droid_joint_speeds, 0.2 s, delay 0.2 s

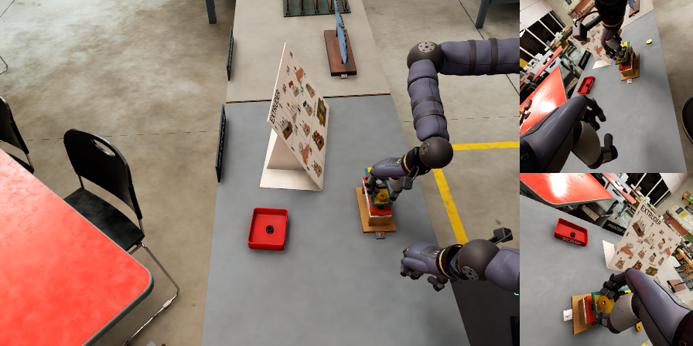R joints 85 1 -100 101 53 -102 124, 462 63 965, 0 -1 -100, 91 -41 0, 29, tips 15 24 124, 24 69 125, 5 68 125, -10 43 57, -22 42 51. L joints 24 108 -45 134 97 -28 -13, 361 325 1000, 0 0 -100, -76 65 0, 13, tips 17 -27 106, 17 -68 108, 7 -43 74, -10 -40 66, -21 -39 59. Torso joints 744. Base. Camera 488 973 1923, 23 -68 -70, -96 -25 -7

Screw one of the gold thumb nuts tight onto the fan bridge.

[0.10, 0.55, -0.12, 0.34, -0.26, 1.28, -1.53, 0.64, 0.000, 0.000, 0.000, -0.005, 0.005, 0.000, 0.000, 0.000, 0.000, 0.000, -0.010, 0.009, 0.001, -0.002, 0.017, 0.01, 0.00, -0.01, -0.01, 0.03, 0.01, -0.04, 0.86, 0.000, 0.000, 0.000, 0.000, 0.000, 0.000, 0.000, 0.000, 0.000, 0.000, 0.000, 0.000, 0.000, 0.000, 0.000, 0.000, 0.000, 0.000, 0.00]
